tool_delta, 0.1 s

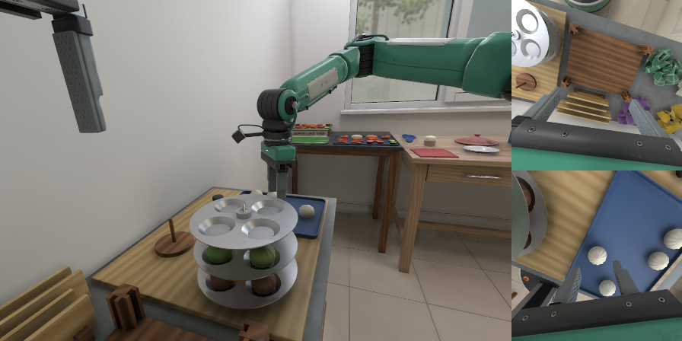R 40 236 550, -4 100 -2, -28 1 96, 52. L -156 12 145, 0 100 0, -27 0 -96, 110. Base. Camera 1164, -2 31 95, 100 5 0

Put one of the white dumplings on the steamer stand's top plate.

R498502529500496496500 L500500500500500500500 B500500500
